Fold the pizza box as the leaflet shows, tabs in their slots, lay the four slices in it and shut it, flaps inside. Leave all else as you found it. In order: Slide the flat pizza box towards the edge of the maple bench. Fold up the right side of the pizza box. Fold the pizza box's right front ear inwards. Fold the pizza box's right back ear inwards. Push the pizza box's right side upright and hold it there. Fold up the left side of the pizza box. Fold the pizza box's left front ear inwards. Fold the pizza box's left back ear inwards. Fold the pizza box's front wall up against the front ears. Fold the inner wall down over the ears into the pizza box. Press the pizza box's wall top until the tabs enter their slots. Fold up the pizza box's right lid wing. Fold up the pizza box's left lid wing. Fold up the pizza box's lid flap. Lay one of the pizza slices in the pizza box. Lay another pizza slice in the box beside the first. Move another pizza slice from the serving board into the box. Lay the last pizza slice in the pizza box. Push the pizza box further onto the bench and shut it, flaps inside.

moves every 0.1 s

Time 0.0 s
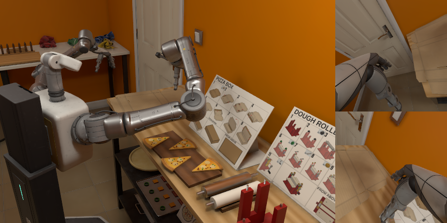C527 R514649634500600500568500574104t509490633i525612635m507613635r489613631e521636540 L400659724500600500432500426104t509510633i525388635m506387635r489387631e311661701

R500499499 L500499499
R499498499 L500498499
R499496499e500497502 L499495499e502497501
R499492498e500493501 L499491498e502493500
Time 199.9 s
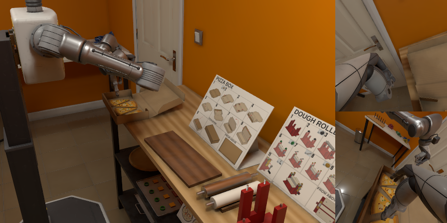C527 R425667657499600500478500597099t509494634i526608636m507608635r490544571e476611558 L438666732514598489425503434000t522452587i518448635m507452581r489457571e323626740

R492497501
hold
hold
hold
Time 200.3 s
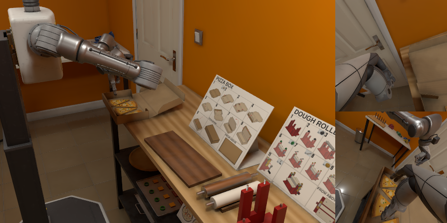C527 R422666657500600499477501597099t509494634i526608636m507608635r490544571e476611558 L436665733515598489425504434000t522453587i518448635m507452581r489457571e322626740

hold
hold
Lt500499504i500495501m500501501
Lt498502521i500484504m499500515r500501508
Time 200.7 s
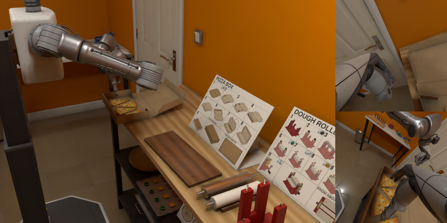C527 R423666657500600499477501597099t509494634i526608636m507608635r490544571e476611558 L436666733515598489425504434000t522452587i518447635m507453581r489457571e322626740

Lt493522542i501461504m498482540r499498530
Lt488547543i502453501m499448551r498468555
Lt489551526i505460497m501439537r497439551
Lt494536506i506475496m502452514r500439529
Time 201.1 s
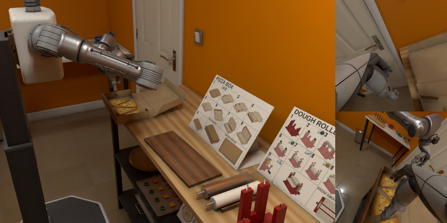C527 R423666657500600499477501597099t509494634i526608636m507608635r490544571e476611558 L436666733514598489425504434071t511492636i520401638m505410634r487430626e322626740

Lt497518498i504487497m501479502
Lm500492500r502482498
L500499498t500501500i501496499m500501500r501497499
R495502497500499499500 L514498492500502503500t501495501i501502500m500506500r500504499
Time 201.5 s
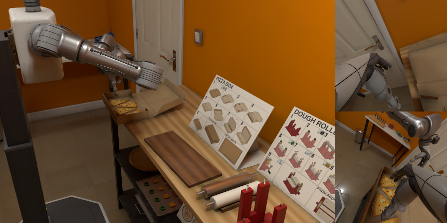C527 R422666657500600499477501597099t509494634i526608636m507608635r490544571e476611558 L436666733515598489425504434104t509509633i524389635m506388636r489390631e322626740

R488507495501497498500 L533496483499505507500t501490501i500506500m500510500r500510500
R484510493501495497500 L546495477499507509500t502489500i500509500m500511500r500510500
R483510493501495497500 L550494475499508510500t501491500i500510500m500504500r500505500
R482510493501495497500 L549494475499508510500t500498500i500504500m500504500r500503500
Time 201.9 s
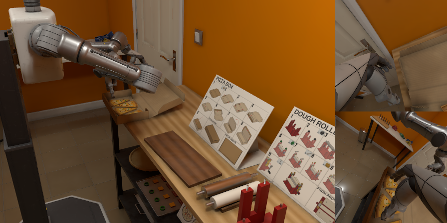C527 R417670655504600500472501596099t509494634i526608636m507608635r490544571e474616559 L453665725502599486420493441081t511497634i525398636m506400636r489402631e345626739

R481510493502495497500 L547493475499508510500t500498500i500504500m500503500
R481510493502495496500 L547493475499508509500t500497500i500501500m500502500
R481510493501495497500 L548494475499507509500t500502500i500499500
R482510493501495497500 L548495476499507509500t500500499i500502500m500501500
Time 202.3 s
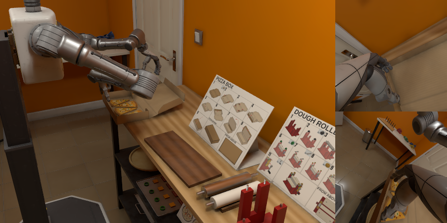C527 R410674653508600503465500594099t509494634i526608636m507608635r490544571e471622560 L472663716485598485415480451077t511495634i525401636m506402636r489402631e372622734

R483511493501495497500 L548495476499507509500t500493500i500505500m500503500
R485513494501496497500 L548495475499508509500t500501500i500499500m500500499
R488515496501497498500 L548496475499508509500t500501500i500501500m500500499
R493518497501497498500 L541509479499506506500i500499500m500499500
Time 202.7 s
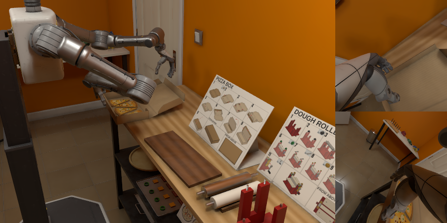C527 R404680651512599505460500591099t509494634i526608636m507608635r490544571e467628561 L492661706469594485415465461076t511495634i525402636m506403635r489402631e398613720

R499519499 L530526484500503503500
R502519500e497504497 L517539490
R503519502 L507542495501500499500
R504519502 L500542500
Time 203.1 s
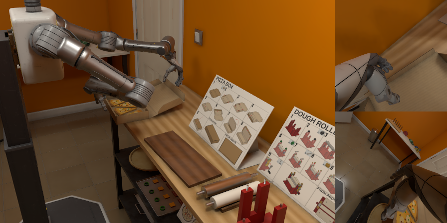C527 R405688651513599506458500591099t509494634i526608636m507608635r490544571e465631559 L502675701465592485415462464076t511495634i525403636m506403635r489402631e408614707

R504518502 L498541501e502512486
R503513501 L498529500
R501506500 L498513500
hold
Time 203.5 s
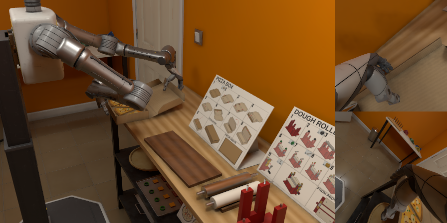C527 R406694652513599506458500591099t509494634i526608636m507608635r490544571e464633558 L502687701465593485415462464076t511495634i525403636m506403635r489402631e409618704

hold
hold
hold
L498499500
R499499501
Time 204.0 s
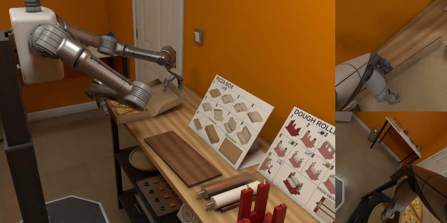C527 R406694652513599506458500591099t509494634i526608636m507608635r490544571e464633558 L502687701466593486415463464076t511495634i525403636m506403635r489402631e408618704

L497499500
L498499500
hold
hold
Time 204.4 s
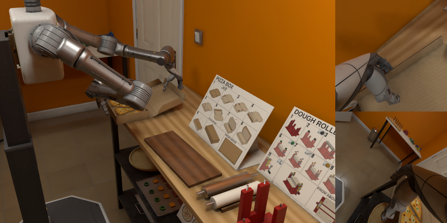C527 R406694652513599506458500591099t509494634i526608636m507608635r490544571e464633558 L501687702466593485415463464076t511495634i525403636m506403635r489402631e408618704

R503500502 L489499496
R506500504 L480499492
R508499506 L475499492
R509499506500501500500 L477497492500501500500
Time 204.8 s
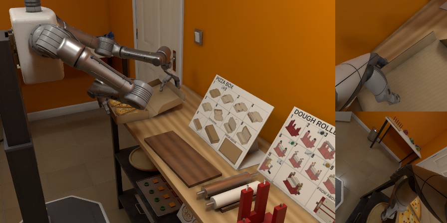C527 R409694654513599506458500591099t509494634i526608636m507608635r490544571e465632559 L495687699466593486414463464076t511495634i525403636m506403635r489402631e402622709

R511499505 L488493496500501499500
R513500505 L502487500500500498500
R518500506 L510483503501500497500
R522500508 L512480503502500496500i500501500
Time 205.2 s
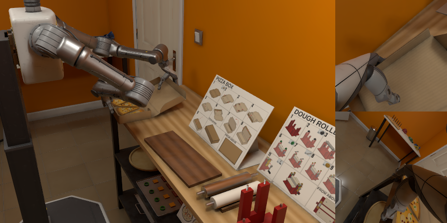C527 R414694657513599505459500591099t509493634i526608636m507608635r490544571e466629559 L495683699469594487413466464077t511495634i525403636m506403635r489402631e400622712

R525499509 L512476504502500495500
R526499511 L511474505502500495500
R528499511500499500500 L510474505502500494500
R529499511e512477509 L510474504503500494500i500502500
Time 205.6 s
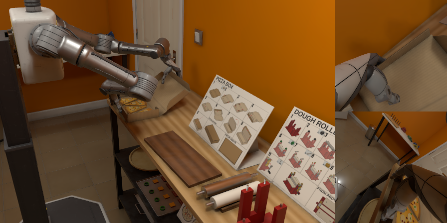C527 R425694661513599505459500591099t509493634i526608636m507608635r490544571e470623561 L500673702476597490411474463076t511495634i525402635m506403635r489402631e401618714

R529499511 L510475503503501494500
R527499510t500501500 L506477501503501493500
R517499506 L490477495503500492500e486501515
L472476489504500490500e474507523
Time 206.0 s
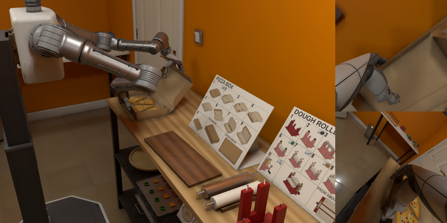C527 R436694665512599505459500591099t509494634i526608636m507608635r490544571e473616564 L503663702486599494409485462076t511495634i525403635m506403635r489402631e399616717

L462476485504500490500
R498499500 L460478484503500492500
L461482484501500495500
L461484484501500497500
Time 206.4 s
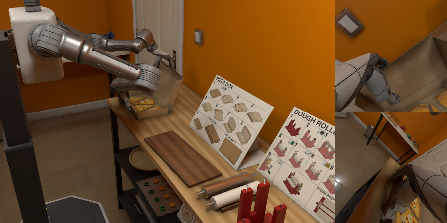C527 R435694666513599505459500591098t509494634i526608636m507608635r490544571e473616564 L488654696499600499408499461076t511495634i525403635m506403635r489402631e386621726

L461487483501500498500i501502500
L460489483501500499500
Rt500499500 L458494483501500499500e481506508
L458499482501501499500i500502500
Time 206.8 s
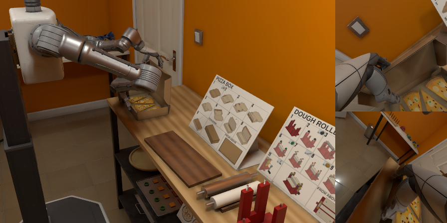C527 R436694666513599505459500591098t509494634i526608636m507608635r490544571e473616564 L472650690503600501408503461076t511495634i526403635m506403635r489402631e377625729

L458505482501501499500
L459508483500500499500i499502500
L460512483
R498498496 L462515484500500501500m500501500e479513499
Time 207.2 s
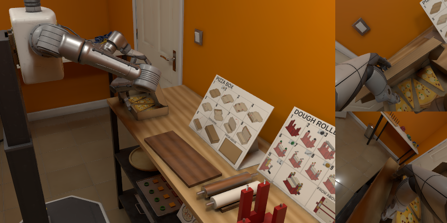C527 R435694666513599505459500591099t509494634i526608636m507608635r490544571e473616564 L455653683506600502408506462077t511495634i525403635m506402635r489402631e367631730

R489490483500501500500 L467517486e482511499
R482481468500502501500m499500500 L474516489
R487470462499504504500 L479516489i499503501
R498462463498506506500 L481517490
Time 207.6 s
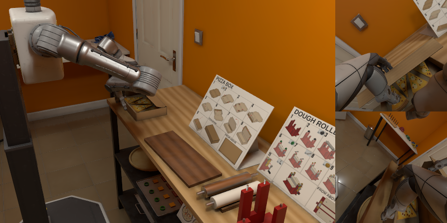C527 R431687655511599505462500592099t509493634i526608636m507609635r490544571e475615554 L444659678506600502408506462076t511495634i525403635m506403635r489402631e359636729

R508458468497509508500 L483519492
R515457472496510509500 L484521494
R524460480496509509500 L485522495
R532464490497507508500e512447487 L486521495i500501500
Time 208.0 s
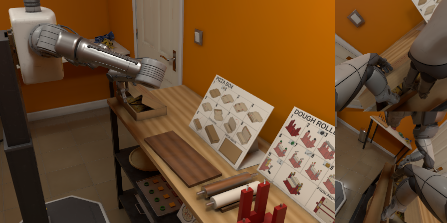C527 R437670644500600500474500596099t509493634i526608636m507609635r490544571e479600541 L437668675505600502408506462075t511495634i525404636m506403635r489402631e352641727

R540475504497505505500 L491513497
R545485517498502503500
R547491524 L499501500
R547493526 Li500501499
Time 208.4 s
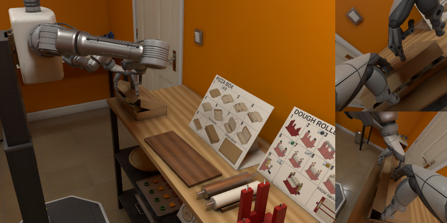C527 R455663649494600498478501597099t509493634i526608636m507609635r490544571e483583545 L435671674505600502408505462076t511495634i525404636m506403635r489402631e350642726

R545496527500501500500
R543499528499501501500
R541505531499500502500
R538511535498500503500 Li500500501
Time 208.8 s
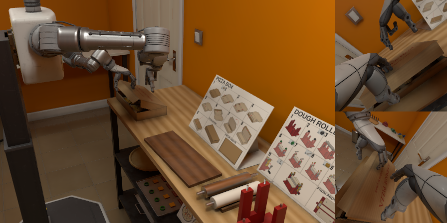C527 R473663661492600497478501597099t509493634i526608636m507609635r490544571e484576559 L435671674505600502408505462076t511495634i525404635m506403635r489402631e350642726

R534517537498500504500
R530521538498500505500
R527525537498500505500 Li500499500
R524529535498501504500
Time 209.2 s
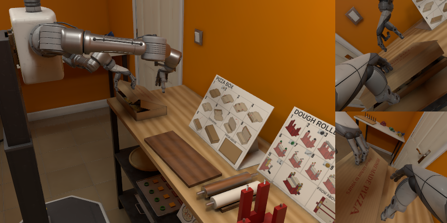C527 R487671678484598493477503597099t509493634i526608636m507609635r490544571e479590578 L435671674505600502408505462076t511495634i525404636m506403635r489402631e350642726

R514538526499501502500 Lm501501500
R503544515499500501500
R495539505e477526527
R490527498
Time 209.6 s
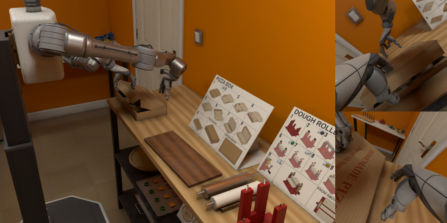C527 R490687686480598492477504597099t509493634i526608636m507609635r490544571e468604596 L435671675505600502408505462076t511495634i525403636m507403635r489402631e350642726

R487514494
R486506492 Lm499502500
R490501494
hold
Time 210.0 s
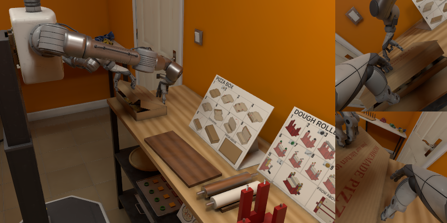C527 R485691684481598492477504597099t509493634i526608636m507609635r490544571e470605592 L435671674505600502408505462076t511495634i525403636m507403635r489402631e350642726

hold
hold
hold
hold
R498498497
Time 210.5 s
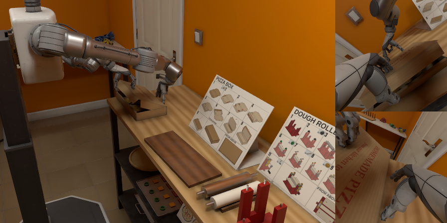C527 R485691684481598492477504597099t509493634i526608636m507609635r490544571e470605592 L435671675505600502408505462076t511495634i525403636m506403635r489402631e350642726

hold
hold
hold
R496498498500499500500 L505505502499496502500
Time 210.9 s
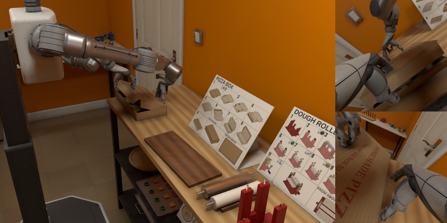C527 R485691684481598492477504597099t509493634i526608636m507609635r490544571e470605591 L435671675505600502408505462076t511495634i525403636m506403635r489402631e350642726

R492498497500497500500 L510510505499493504500e511500497
R490498496500496500500 L511511505499495502500
R491498496500496500500 L509508504501498500500
R493498497500497500500 L508506503501500498500
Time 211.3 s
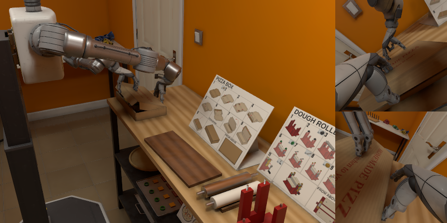C527 R482691683481598491473504596099t509493634i526608636m507609635r490544571e470605590 L439675677502600501410502456075t511495634i525403636m506405635r489402631e352642725

Rt500501500 L508505503501500498500m500499500
L508504504t500499500
L509504504501500498500
L509505503501500497500t501495501
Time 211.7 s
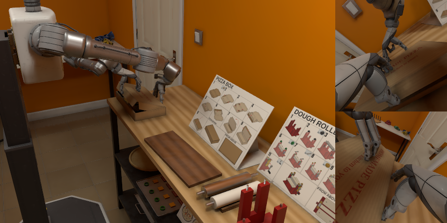C527 R481691683482598491471504596099t509493634i526609636m507609635r490544571e470605590 L443677679504600502410505456079t511499633i525403636m506404635r489402631e353642725

L509506503501500496500t501495501r500501500
L508507503502500496500t501491501i500503500m500502500r500505500
L506507502t501487501i500504500r500506500
L503505501501500498500t501485501i500504500m500503500
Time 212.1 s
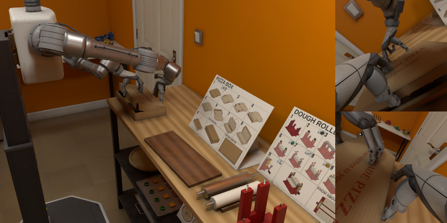C527 R482691683482598491471504596100t509493633i525608636m507609635r490544571e470605590 L446680680508600504411509456080t510501633i525405636m506405635r489406631e352643724

Lt501484501i500503500
Rt500502501 Lt501484500i500503500
Ri501500500 Lt501486500i500502500
Lt501490500i500499500
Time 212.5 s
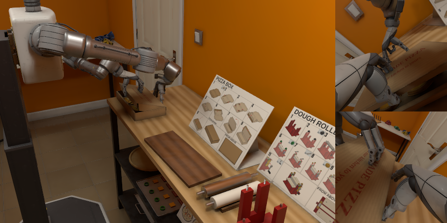C527 R482691683482598491471504596100t509493634i525609636m507609635r490544571e470605590 L447680680510599505411511456074t511497634i525408636m506406635r489408631e352644724

Rt500502500 L501501499t500493501i500498500m500500501
Ri502500500 L501502499t500495501i500497500m500499501
Rt500502500 L499505499500500499500t500495501i500497500
Rt500502500 L497508498t501494501
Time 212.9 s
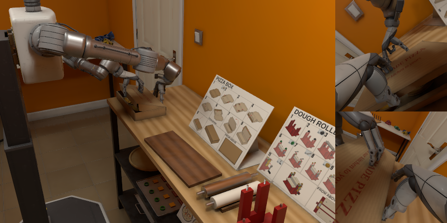C527 R482691683482598490471504596099t509493634i525609635m507609635r490544571e470605590 L447681680511599505411512456079t510501633i525405636m506406635r489408631e351644724

L494508496499500502500t501490501i499500500
Rt500502500 L493507496498500505500t501485500i500503500m500502500
Rt500502500 L493507496496500508500t501480500i500506500m500504500e506497502
L492506496495500510500t501477500i500508500m500508500e508495503
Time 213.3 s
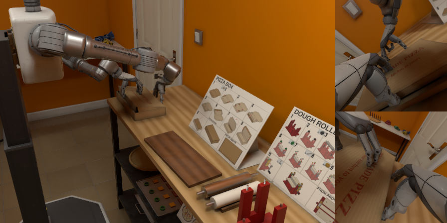C527 R482691683482598491471504596099t509493633i526609635m507609635r490544571e470605590 L444683679507600504411508456080t511498634i524403635m506400634r489408631e351644724

L492507495493500514500t501481500e511495503
Rt500502501 L492507495493500516500t501484500i500508501m500509501e513495502
L495504497495500511500t500491499i500506500m500507500r500501500
Lt499507500i501500500m500501501r500500499
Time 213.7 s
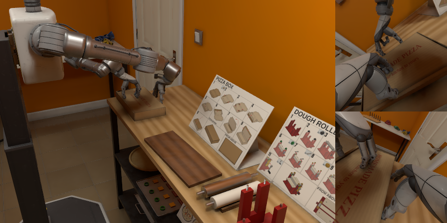C527 R481691683481598490471504596098t509495634i527608636m507609635r490544571e471605590 L441685678492600496411490456056t513481634i525409636m506409635r489409631e354643724

Rt500499500i499500500 L498500499499500502500t498512500i500496499m500497500r500496500
Lt498513500i500492499m500493500r500494500
Li500492500
Li500492500m500494500
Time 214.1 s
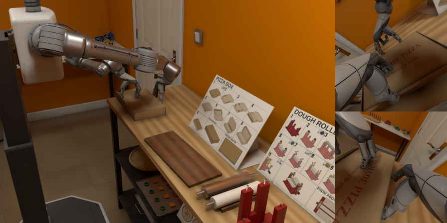C527 R481691683482598490471504596098t509495634i526608636m507609635r490544571e471605590 L441685678490599495411489456072t511494634i525405635m506406635r489404631e354643724

Rt500498500 L500499499m501496501
Lm501497501
Rt500498499
hold
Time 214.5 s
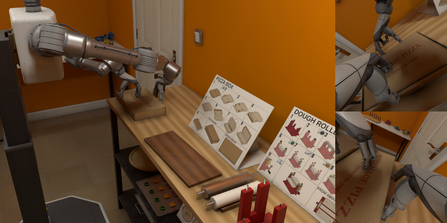C527 R481691683481598490471504596099t509494634i525608636m507609635r490544571e471605590 L441685678490599495411489456077t511495634i525400635m507403635r489403631e354643724

Li500502500
L499501498i500504500
hold
L500502498
